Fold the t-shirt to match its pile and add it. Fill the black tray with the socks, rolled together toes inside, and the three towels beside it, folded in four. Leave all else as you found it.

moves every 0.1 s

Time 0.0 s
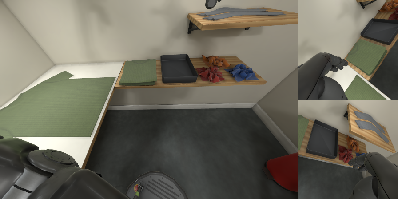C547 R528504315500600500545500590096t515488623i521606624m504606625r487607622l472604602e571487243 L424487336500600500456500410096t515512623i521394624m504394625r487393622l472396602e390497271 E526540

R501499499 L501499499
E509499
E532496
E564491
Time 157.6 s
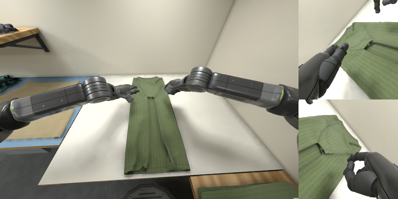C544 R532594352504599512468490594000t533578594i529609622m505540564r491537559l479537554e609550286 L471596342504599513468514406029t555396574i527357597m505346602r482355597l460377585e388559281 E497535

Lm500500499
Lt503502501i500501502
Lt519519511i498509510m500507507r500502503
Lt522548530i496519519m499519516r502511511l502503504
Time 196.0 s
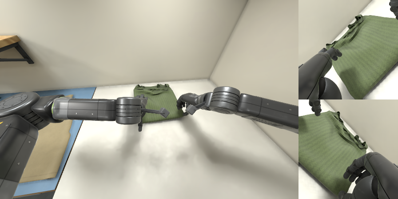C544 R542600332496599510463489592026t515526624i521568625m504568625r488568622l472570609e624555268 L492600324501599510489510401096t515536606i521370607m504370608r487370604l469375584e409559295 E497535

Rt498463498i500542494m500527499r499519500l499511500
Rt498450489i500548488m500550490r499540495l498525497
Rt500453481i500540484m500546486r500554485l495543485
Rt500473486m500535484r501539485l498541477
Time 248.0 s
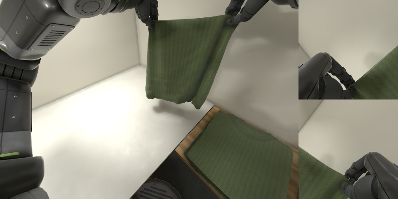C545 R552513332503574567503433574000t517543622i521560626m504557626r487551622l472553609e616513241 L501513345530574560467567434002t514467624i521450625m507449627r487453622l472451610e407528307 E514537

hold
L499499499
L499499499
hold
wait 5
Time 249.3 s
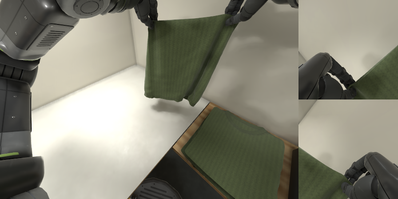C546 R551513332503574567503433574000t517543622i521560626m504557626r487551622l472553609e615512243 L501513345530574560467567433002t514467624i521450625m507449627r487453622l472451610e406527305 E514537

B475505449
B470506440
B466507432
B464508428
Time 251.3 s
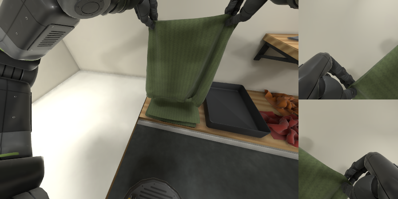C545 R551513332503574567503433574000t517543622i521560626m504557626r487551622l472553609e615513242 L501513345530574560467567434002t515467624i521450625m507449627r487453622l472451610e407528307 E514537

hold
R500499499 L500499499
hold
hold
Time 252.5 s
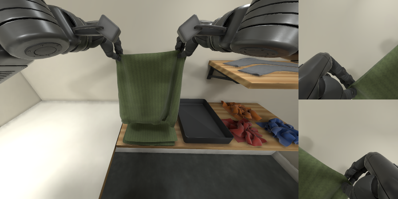C534 R525517340487574566485433572000t517543622i521560626m504557626r487551622l472553609e609517267 L473517341514574565484567428002t515467624i521450625m507449627r487453622l472451610e391532281 E500526

hold
hold
hold
hold
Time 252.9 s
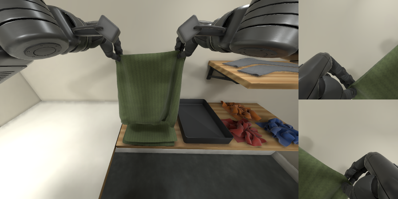C534 R525517340487574566485433572000t517543622i521560626m504557626r487551622l472553609e608517267 L473517341514574566484567428002t515467624i521450625m507449627r487453622l472451610e391532281 E500526

hold
hold
hold
hold
R501499504501500500500 L500499504501500500500
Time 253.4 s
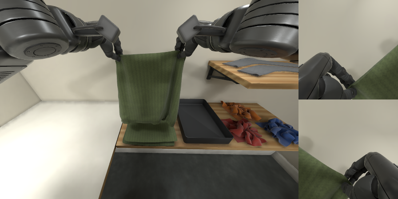C534 R525517340487574566485433572000t517543622i521560626m504557626r487551622l472553609e608517267 L473517341514574566484567428002t515467624i521450625m507449627r487453622l472451610e391532281 E500526

R501499510 L500499510502500500500
R501499517502500501500 L501499517502500499500
R501499521503500501500 L500499521503500499500
R502499522504501501500 L500499523504500499500
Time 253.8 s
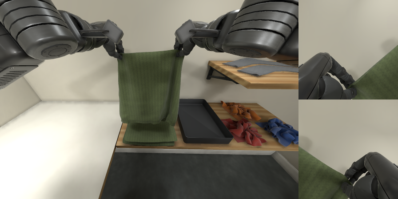C534 R525517345487573567486431571000t517543622i521560626m504557626r487551622l472553609e608519270 L473517346515573567484569429002t515467624i521450625m507449627r487453622l472451610e392534283 E500526

R502499522504501501500 L501499522504500499500
R502499522504501501500e496504507 L501498522504500499500
R502499522504500501500 L500498522504500499500
R502499522504500501500 L500499523504500499500e505504505
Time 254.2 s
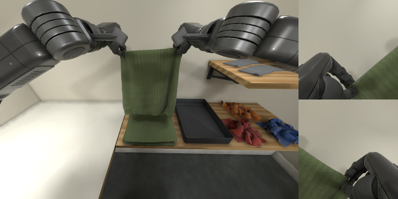C534 R526517355487569571487428568000t517543622i521560626m504557626r487551622l472553609e606521273 L473517355515569571485572432002t515466624i521450625m507449627r487453622l472451610e394537285 E500526

R502499523504501501500 L500499523504500499500
R501499523504501501500 L501499523504500499500
R501499523504500501500 L500499523504500499500
R501499523504500500500 L500499523504499499500
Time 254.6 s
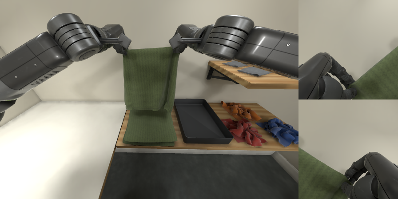C534 R526517366486565575488424564000t517544622i521560626m504557626r487551622l472553609e604523277 L473517367516565574486576436002t515466624i521450626m507449627r487453622l472451610e396539287 E500526

R501499522504501500500 L500499522504499499500
R501499522504501501500e492504509 L500499522504500499500
R501498522504500501500e492503508 L500499522504500499500
R501499522504500501500 L500499522505500499500
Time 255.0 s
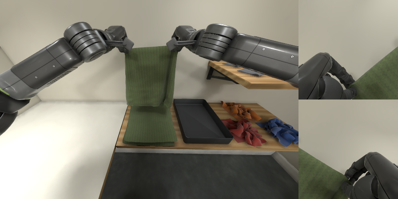C534 R527517375486561578489421560000t517544622i521560626m504557626r487551622l472553609e601525280 L474517376517561577487579440002t515466624i521450626m507449627r487453622l472451610e399541290 E500526

R501499522504500501500 L500499523504500499500e508505506
R500499523505500501500 L500499523504500499500e509503506
R501499523505501501500 L500499523504500499500e511503507
R500500522504501501500 L500501522504500499500
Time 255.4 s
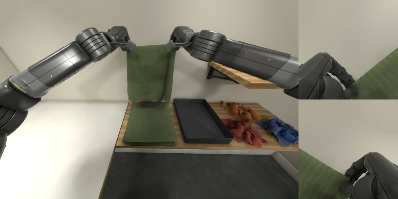C535 R527517385486557581490418556000t517544622i521560626m504557626r487551622l472553609e597528284 L474517386517557580488582444002t515466624i521450626m507449627r487453622l472451610e403542292 E500526

R500500522504500501500 L500501522504500499500
R500501523504500501500 L500501522505500499500
R501502523504500501500 L500501523505500499500
R501501523504500501500 L500501523504500499500
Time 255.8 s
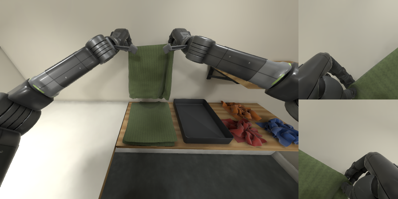C535 R527518395485553584491415552000t517544622i521560626m504557626r487551622l472553609e593531288 L474518396518552583489585449002t515466624i521450626m507449627r487453622l472451610e408545295 E500526

R501501522504500501500 L500501522504500499500
R500501519504500501500e485508511 L500501519504500500500
R500501516504500500500e487505508 L500501516503500500500
R500500512503500500500e488505508 L500499512503500499500
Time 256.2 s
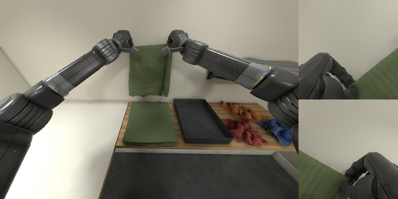C535 R527519404485549586491413548000t517544622i521560626m504557626r487551622l472553609e588534292 L474519404518549585489587453002t515466624i521450626m507449627r487453622l472451610e413547297 E500526

R501499508 L499499508
L500500504
hold
R500498498501500500500 L500498498
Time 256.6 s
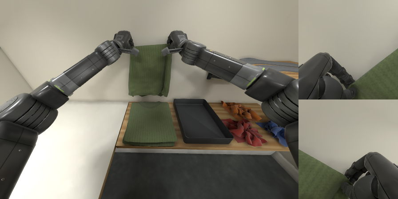C535 R527519406485548587491412547000t517544622i521560626m504557626r487551622l472553609e586535293 L474519407519547586490588454001t515466624i521450626m507449627r487453622l472451610e415548298 E500526

hold
R500499499
hold
hold
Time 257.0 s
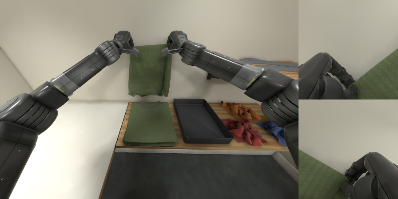C535 R527519406485547587491412546000t517544622i521560626m504557626r487551622l472553609e586536293 L474519407519547586490588454001t515466624i521450626m507449627r487453622l472451610e415548298 E500526

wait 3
L500498498
hold
L500497498
hold
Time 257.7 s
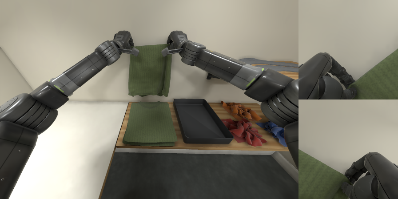C535 R527519406485547587491412546000t517544622i521560626m504557626r487551622l472553609e586536293 L474519407519547586490588454001t515466624i521450626m507449627r487453622l472451610e415548298 E500526

L499498498
hold
hold
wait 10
R501503498 L500503498
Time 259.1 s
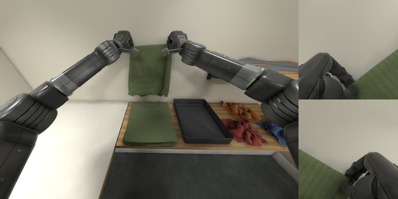C535 R527519406485547587491412546000t517544622i521560626m504557626r487551622l472553609e586536293 L474519407519547586490588454001t515466624i521450626m507449627r487453622l472451610e415548298 E500526

R501508498 L501509498
R501515498 L501516498e498510501
R501517497 L501519498501499500500e497512500
R501520496500500501500 L500521496e496514500
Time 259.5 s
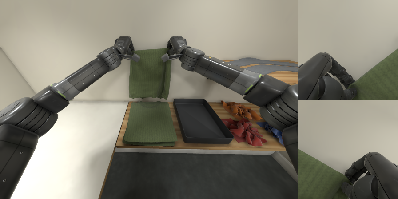C535 R528524406485547587491412547000t517544622i521560626m504557626r487551622l472553609e588539293 L475524407518547586490588454001t515466624i521450626m507449627r487453622l472451610e414551298 E500526

R501518494 L500519495500500500500e496515499
R500518491 L500517491e494514498
R500516488 L500517488499500500500e493515497
R500517485499500500500 L500517485
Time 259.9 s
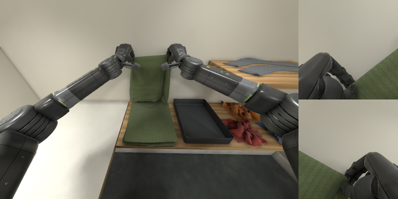C535 R528533402484547587492412546000t517544622i521560626m504557626r487551622l472553609e591545293 L475533403518547586490588454001t515466624i521450626m507449627r487453622l472451610e411557297 E500526

R500516484 L499517484
R499516484 L499516484499500501500
R500516484e509507496 L500516484
R500516484499500500500e509507496 L500515484
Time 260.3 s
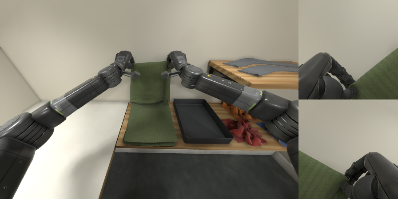C535 R528540396484548586492412547000t517544622i521560626m504557626r487551622l472553609e596549291 L475540397518548586490587453001t515466624i521450626m507449627r487453622l472451610e407563295 E500526

R500515485499500499500e508506496 L500515484499500500500
R500516485498500499500 L499516485
R500515485 L499515485499500500500
R500516484499500500500 L499516484
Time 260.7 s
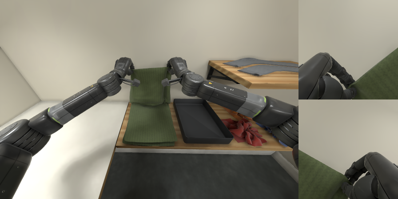C535 R528547391485550585491413549000t517544622i521560626m504557626r487551622l472553609e599551289 L474547392518550585490587452001t515466624i521450626m507449627r487453622l472451610e403567293 E500526

R500515484 L500515484499500500500
R500515484499500500500 L500515484
R500515484 L500515484499500500500e492506494
R500515483499500500500 L499515484499500501500e492504494
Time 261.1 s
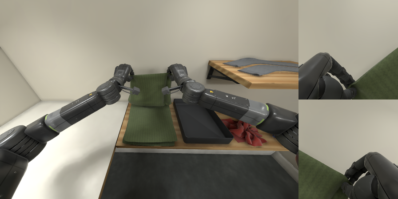C535 R528552385485550585492414550000t517544622i521560626m504557626r487551622l472553609e602555287 L474553386517550585490586451001t515466624i521450626m507449627r487453622l472451610e400571290 E500526

R499515483499500500500 L500514484e493507494
R499514483499500500500 L499515483499500500500
R500515484498500499500 L500515483499500500500
R500514484e506504495 L500514484498500500500
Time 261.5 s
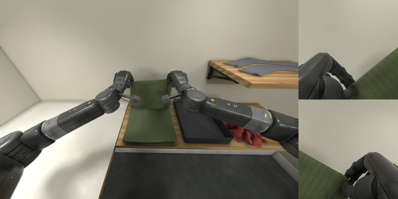C535 R528560378485552584491415552000t517544622i521560626m504557626r487551622l472553609e605558285 L474560379517552584489586449001t515466624i521450626m507449627r487453622l472451610e397575288 E500526

R500514484e506504495 L500514484
R500514483499500500500 L500514483
R499516483 L500515483499500501500
R499515483499500500500 L499515483
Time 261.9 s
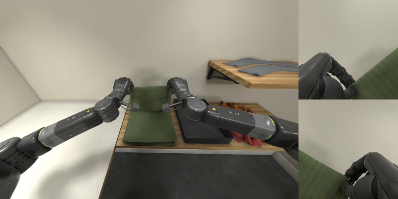C534 R527565373485553583491415552000t517544622i521560626m504557626r487551622l472553609e607561283 L474566374517553583489585448002t515466624i521450626m507449627r487453622l472451610e394578285 E500526

R500515484 L499514484499500500500
R501514484499500500500 L500515483
R500514484 L500514484499500500500
R500514483499500500500e503504496 L500515484
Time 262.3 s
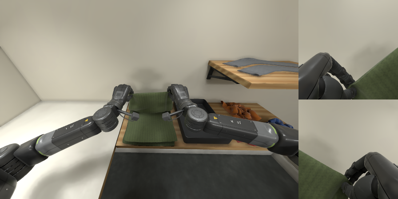C534 R527572367485554583491416553000t517544622i521560626m504557626r487551622l472553609e609564281 L474572367517554582489584447002t515466624i521450626m507449627r487453622l472451610e392582282 E500526

R500514483 L500514483498500501500
R500514483499500500500 L499514483e494504493
R499515483498500499500 L500515483e494505493
R499515484 L499515484499500500500
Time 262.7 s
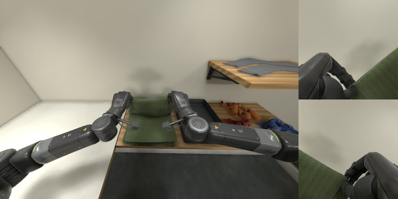C534 R527579359486556582491417555000t517544622i521560626m504557626r487551622l472553609e611567279 L474579360516556581488583445002t515466624i521450626m507449627r487453622l472451610e390585279 E500526

R500514484499500500500 L500514484
R500514483499500500500 L500514483499500500500
R500514483 L500514483499500500500
R500514483499500500500 L499514483498500500500
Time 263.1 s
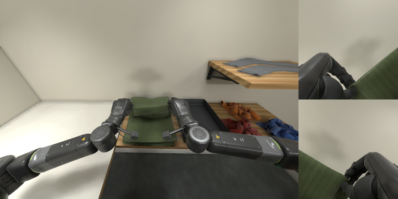C534 R527585353486557581490418556000t517544622i521560626m504557626r487551622l472553609e612570277 L474585354517557580488582444002t515466624i521450626m507449627r487453622l472451610e388588276 E500526

R500515483498500500500 L499514483
R500514483e502505497 L500514483499500501500
R499514483 L500515483
R500513484499500499500 L500514483499500500500e496504493
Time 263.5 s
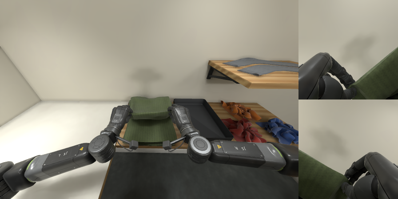C535 R527591346486558580490419558000t517544622i521560626m504557626r487551622l472553609e613573276 L474591347516559579488581443002t515466624i521450626m507449627r487453622l472451610e387591272 E500526

R500514483 L500514483498500500500e496504492
R500514483499500500500 L500513483e497505492
R500514482499500500500 L500514482
R500514483498500500500 L499514483499500500500
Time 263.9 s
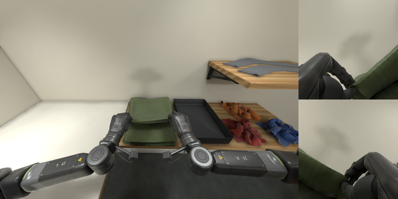C534 R527597340486560579490420559000t517544622i521560626m504557626r487551622l472553609e614576274 L473597341516560579488580441002t515466624i521450626m507449627r487453622l472451610e386594269 E500526

R500513483 L500513483498500500500
R499514482498500500500 L500513483498500501500
R499513483 L500513482
R499511484499500499500 L499512484499500500500
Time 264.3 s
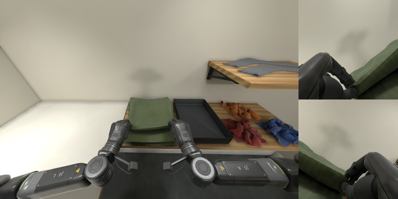C534 R527603334486562578490421561000t517543622i521560626m504557626r487551622l472553609e614580272 L473603334516562577487579440002t515466624i521450626m507449627r487453622l472451610e385597265 E500526

R500509486499500499500e500504499 L499510486499500500500
R500507489499500500500e500502499 L500507489
R500505492 L500505492499500500500
R500502496 L500502496
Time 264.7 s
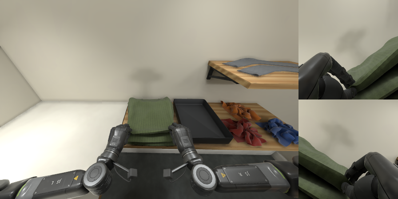C534 R527606330486562577490422561000t517543622i521560626m504557626r487551622l472553609e614582272 L473606331516562577487578439002t515466624i521450626m507449627r487453622l472451610e384599263 E500526

hold
L500500499
hold
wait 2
R500499497499500500500 L500499497499500501500
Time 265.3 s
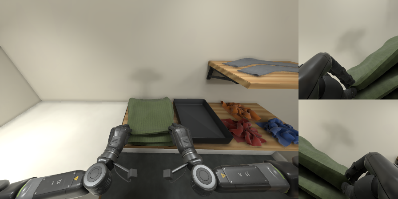C534 R527606330486562577490422562000t517543622i521560626m504557626r487551622l472553609e614582272 L473606331516563576487578439002t515467624i521450626m507449627r487453622l472451610e384599263 E500526

R500499495498500499500 L500499496498501501500
R500498494497500499500 L500498495497501501500
R500498493496500499500 L500498494496500501500
R500498492496500499500 L500498493496500501500
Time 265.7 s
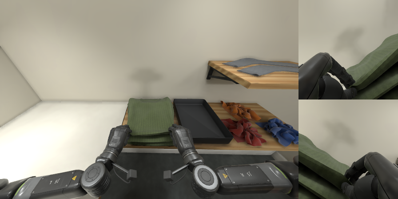C534 R527606328487566574489425565000t517543622i521560626m504557626r487551622l472553609e614581271 L473606329515566574486576436002t515467624i521450626m507449627r487453622l472451610e384598263 E500526

R500498492496500499500 L500499493496500500500e499495504
R500498493496500499500 L500499493496500500500e499495504
R500498493496500499500 L500499494495500501500
R500498492496500499500 L500498494495500501500
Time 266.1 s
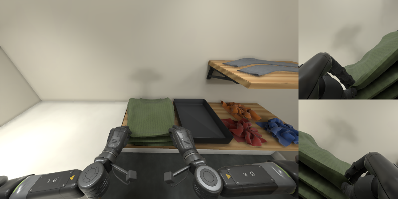C534 R527606325488570570488429569000t517543622i521560626m504557626r487551622l472553609e614580272 L473606327514571569485571431002t515467624i521450626m507449627r487453622l472451610e384596265 E500526

R500498492496500499500 L500498493496501501500
R500498493496500499500 L500498493497500501500
R500498494497500500500 L500499495497500501500
R500499495498500500500 L501499496497500500500
